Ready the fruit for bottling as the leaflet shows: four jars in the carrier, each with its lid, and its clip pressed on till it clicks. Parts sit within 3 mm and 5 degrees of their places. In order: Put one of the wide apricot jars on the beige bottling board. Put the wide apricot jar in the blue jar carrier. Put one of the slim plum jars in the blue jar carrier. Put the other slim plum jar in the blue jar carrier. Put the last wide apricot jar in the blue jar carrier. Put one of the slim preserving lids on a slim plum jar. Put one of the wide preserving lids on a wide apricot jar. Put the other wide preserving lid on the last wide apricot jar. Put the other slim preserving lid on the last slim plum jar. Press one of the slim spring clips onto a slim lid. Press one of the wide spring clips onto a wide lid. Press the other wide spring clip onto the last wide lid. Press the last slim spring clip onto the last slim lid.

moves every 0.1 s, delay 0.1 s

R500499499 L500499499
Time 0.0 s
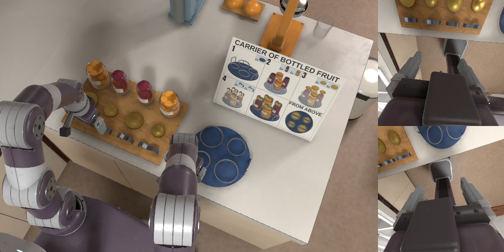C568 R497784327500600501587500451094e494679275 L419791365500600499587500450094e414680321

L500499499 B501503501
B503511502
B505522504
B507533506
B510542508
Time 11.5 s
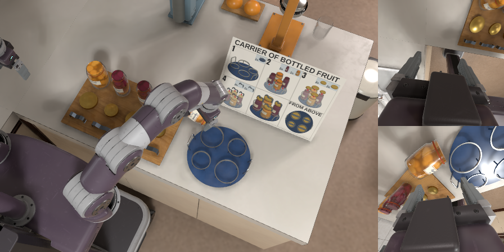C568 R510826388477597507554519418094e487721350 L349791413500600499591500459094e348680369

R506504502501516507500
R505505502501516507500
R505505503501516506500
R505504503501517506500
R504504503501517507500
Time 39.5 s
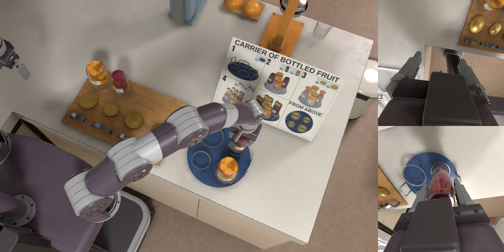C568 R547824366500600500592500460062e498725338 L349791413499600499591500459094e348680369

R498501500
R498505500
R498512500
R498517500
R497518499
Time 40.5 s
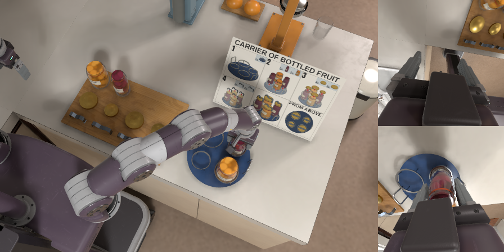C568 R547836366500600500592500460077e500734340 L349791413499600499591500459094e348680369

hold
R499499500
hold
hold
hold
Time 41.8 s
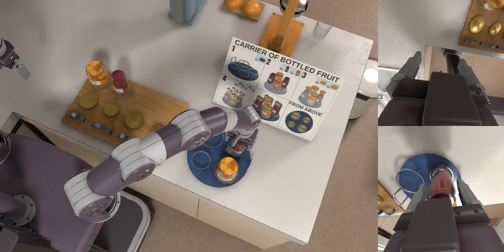C568 R546836367500600500592500460077e500734340 L349791413500600499591500459094e348680369

R499485499
R499473499
R498463500
R494459502
R487461506
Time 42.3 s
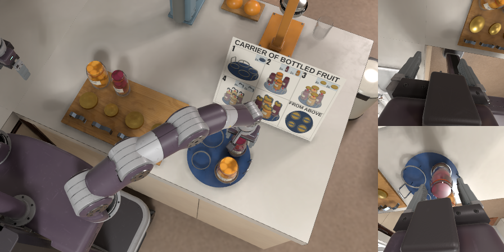C568 R546823367500600500592500460077e497723339 L349791413499600499591500459094e348680369

R475473512
R464487519
R457495523
R453498525
R452499525e478486518 Le500501500
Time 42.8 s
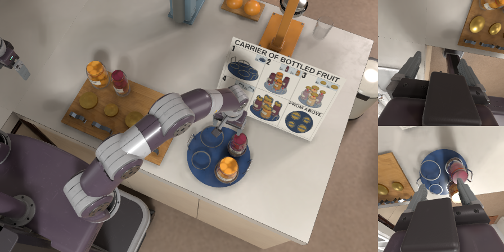C568 R529814376500600500592500460077e485711344 L349791413499600499591500459094e348680369

R452500525
R452501525
R452501526
R453500526
R452500525500500500500
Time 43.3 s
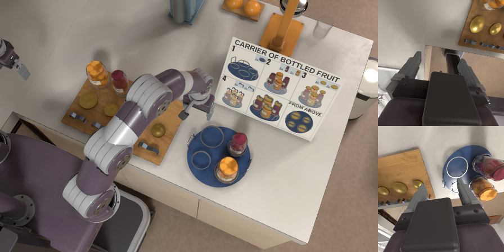C568 R503814390500600500592500460077e472707353 L349791413499600499591500459094e348680369

R452500526
R452501525
R452501525
R453500525
R453500525
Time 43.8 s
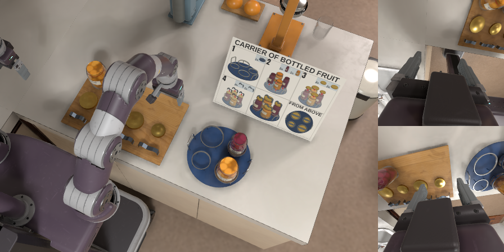C568 R477815404501600500592499460077e457707361 L349791413499600499591500459094e348680369

R453501526
R453501526
R453501525
R453500526
R454500526
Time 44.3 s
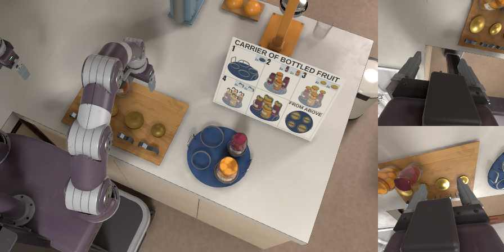C568 R451815418501600500592499460077e442712369 L348791413500600499591500459094e348680369

R457501523
R463501519
R474500513
R485499508
R493500503
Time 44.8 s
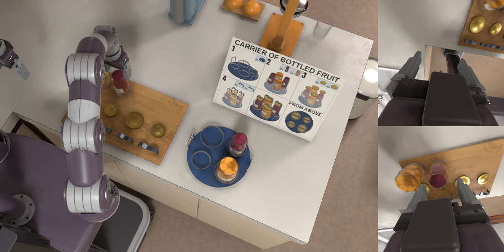C568 R432816429501600500592499460077e432718373 L348791413500600499591500459094e348680369

hold
hold
hold
hold
hold
R502499498
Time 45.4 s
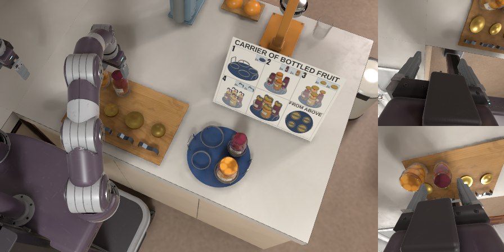C568 R430816430500600500592500460077e432718373 L348791413500600499591500459094e348680369

R503499498
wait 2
R500499499
R500500499
R501505499
R501511498
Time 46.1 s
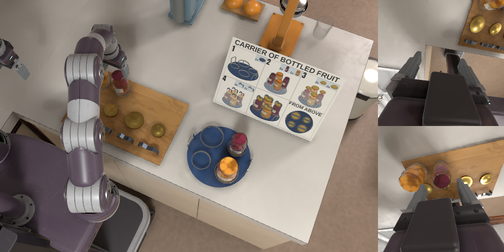C568 R431816430500600500592500460077e432719373 L348791413500600499591500459094e348680369

R501521498500501500500
R501530498
R501531499
R501527499
R501519499
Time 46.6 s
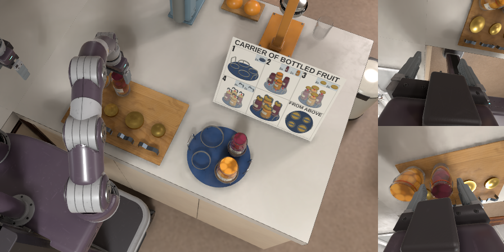C568 R431830430500600499591500459077e432729377 L348791413500600499591500459094e348680369

R500511498
R500505498
hold
hold
R501499499500500500460
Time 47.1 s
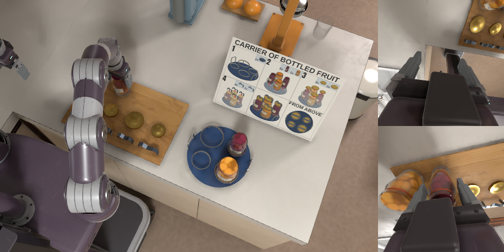C568 R431835429500600500591500459077e432731378 L348791413500600499591500459094e348680369

R501499499500500500460
R500499498500500500460
R500499498501500500490
R500499498500500500490
R500499499500500500490
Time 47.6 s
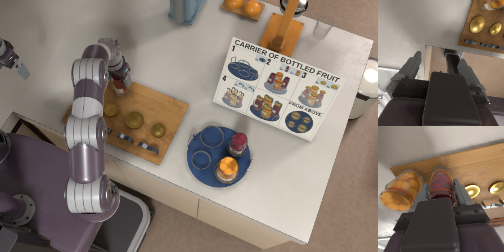C568 R432835429500600500591500459062e432731378 L348791413500600499591500459094e348680369

hold
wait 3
R501493498
R503486496
R510478490
R518475481
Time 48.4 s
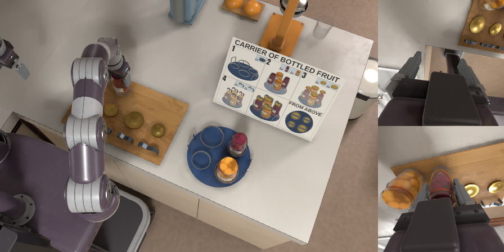C568 R432832429500600500591500459062e433726376 L348791413500600499591500459094e348680369

R529479471
R537486463
R540490460
R540490460
R539490461
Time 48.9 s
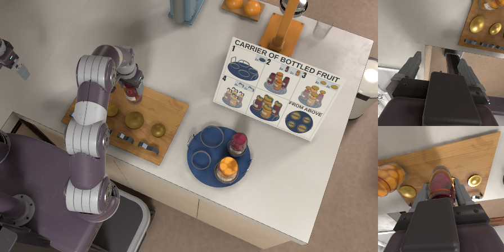C568 R450824412500600501591500459062e445711367 L349791413500600499591500459094e348680369

R539490461
R539491460
R539490460
R540490460
R540491461
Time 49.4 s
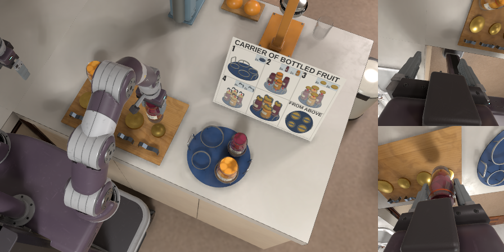C568 R472820391500600501591500459062e459703355 L349791413500600499591500459094e348680369

R539491461
R539490461
R539490461
R539491461500500500500
R539494461
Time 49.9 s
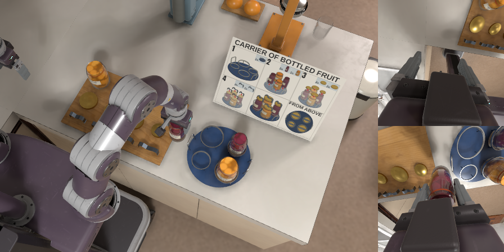C568 R494816370500600501591500459062e472699341 L349791413500600499591500459094e348680369

R538498462
R532508468
R525517475
R514518486
R504513494e512510504 Le500501500
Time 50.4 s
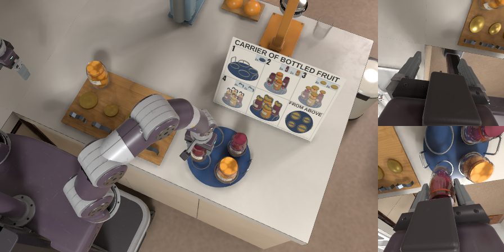C568 R512821354500600501591501459062e483704334 L349791413500600499591500459094e348680369

R500506498
hold
hold
hold
hold
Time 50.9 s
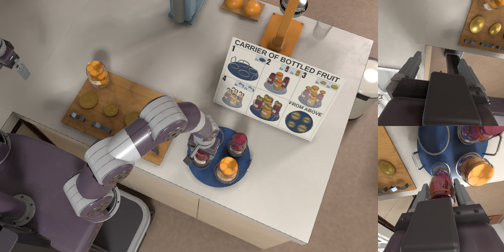C568 R512824353500600500591500459062e485705335 L349791413500600499591500459094e348680368

hold
R498498500
hold
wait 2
R498501500
R498506500
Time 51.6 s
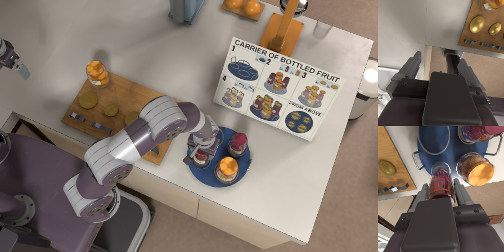C568 R512824353500600500591500459062e485705336 L349791413499600499591500459094e348680369

R499513500500499500500
R499518499
R499519499
R499516499
R499510499
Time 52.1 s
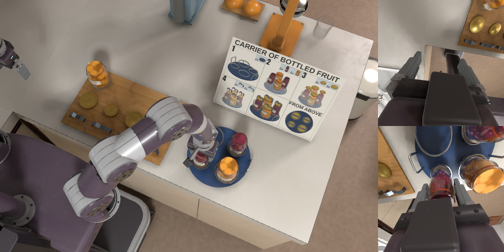C568 R512834354500600500592500460062e489713338 L349791413499600499591500459094e348680369

R499506499500500500515
R498502499
hold
R499499499
hold
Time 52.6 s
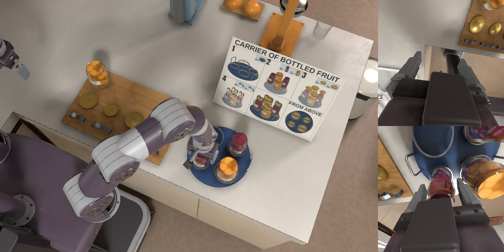C568 R512836354500600500592500460077e490715339 L349791413500600499591500459094e348680369

hold
hold
R499493499
R499485499
R499472499
R499462501
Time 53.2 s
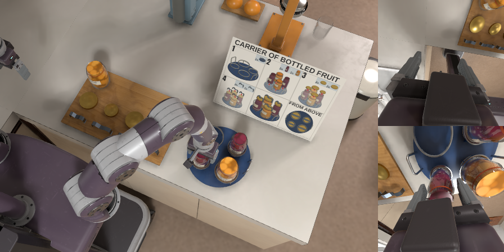C568 R512832353500600500592500460077e487710337 L349791413499600499591500459094e348680369

R494459504
R487462509500500500500
R477474518
R466487527500500500517
R460495533
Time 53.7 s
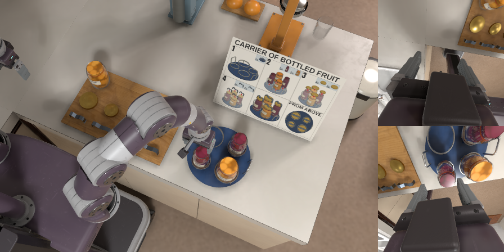C568 R505814360501600500592499460082e475697338 L349791413499600499591500459094e348680369

R458498535501500500500
R457499534
R457500534502500500500
R457501535
R457501535503500500500
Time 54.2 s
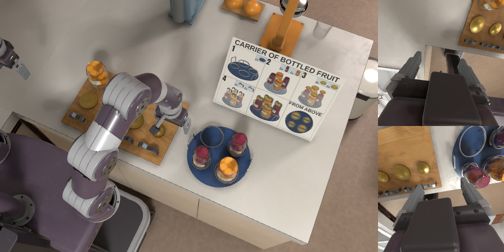C568 R482814379502600502592498460094e460697349 L349791413499600499591500459094e348680369

R457502535
R457503536503500500500
R458504536
R458504535503499500500
R457504535503499500500
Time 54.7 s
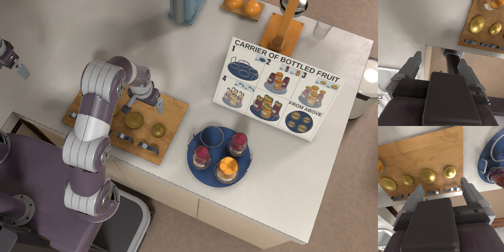C568 R458816398504600505591499460094e446701359 L348791413499600499591500459094e348680368

R457504535503500500500
R458504535
R458504535502500500500
R458504535503500500500
R457505535
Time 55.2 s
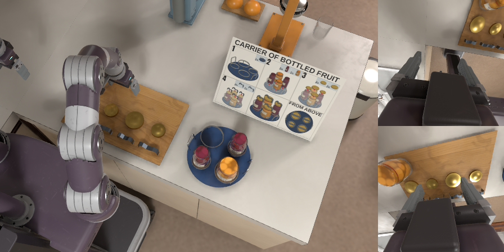C568 R435818418505600508591499460094e431710367 L348791413500600499591500459094e348680368

R457505535
R459504534502500500500
R462504532
R466503527
R476502519
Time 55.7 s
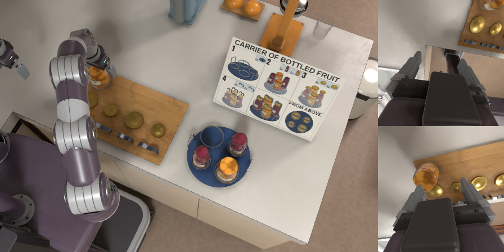C568 R413820436506599510591499459094e419725375 L348791413500600499591500459094e348680368

R486501511
R493501504
hold
hold
R501499499
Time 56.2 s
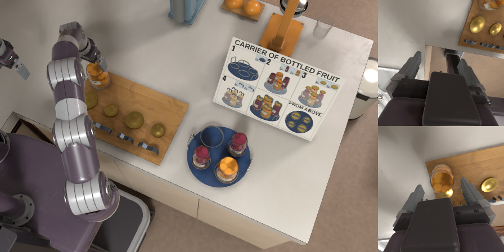C568 R407821440505599510591499460094e417729376 L348791413500600499591500459094e348680368

R501500499
R501504499
R502511498
R502521498501500501500
R502529499
R501530499
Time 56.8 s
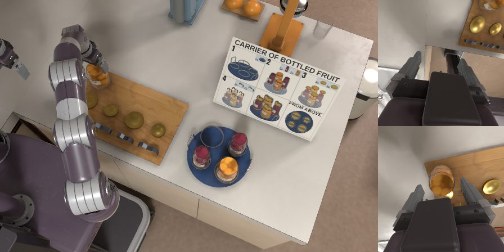C568 R408828440505599511591500459094e417735377 L348791413500600499591500459094e348680368

R500527498
R500519498
R500511498
R501504498
hold
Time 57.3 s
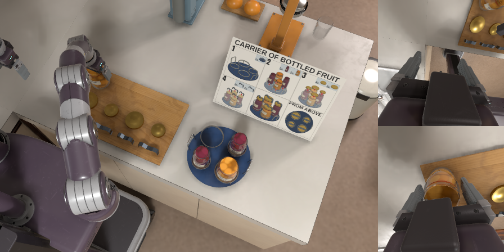C568 R407840440504599511591500460094e417743378 L348791413500600499591500459094e348680368

hold
R500499499500500500460
R500499499500500500460
R500499498500500500460
R500499498501500500490
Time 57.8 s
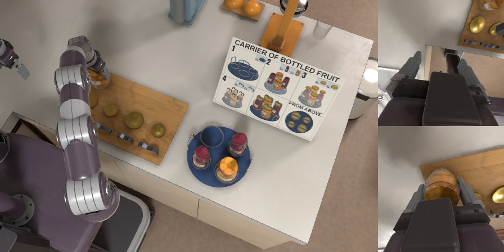C568 R408840441504599511591500459080e417743378 L348791413500600499591500459094e348680368

R500499498501500500490
R501499499500500500490
hold
hold
hold
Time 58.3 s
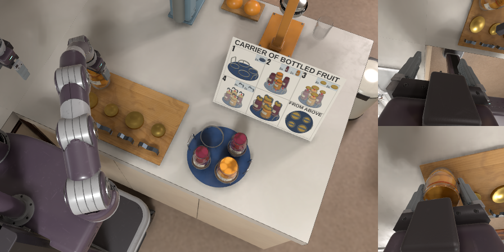C568 R408840441504599511591500460080e417743378 L348791413500600499591500459094e348680368

hold
hold
hold
R502499498
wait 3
R502493498
R504487496
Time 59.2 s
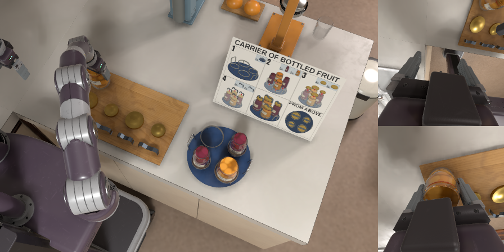C568 R408840440504599511591500459080e417742378 L348791413500600499591500459094e348680368

R511478493
R521473487
R533478480
R542486475
R546490473
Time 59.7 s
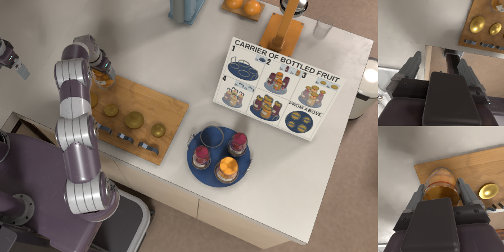C568 R420831434504599512592501460080e425726375 L348791413500600499591500459094e348680368

R547491473
R547491472
R547490472
R547490473500500500500
R547491472
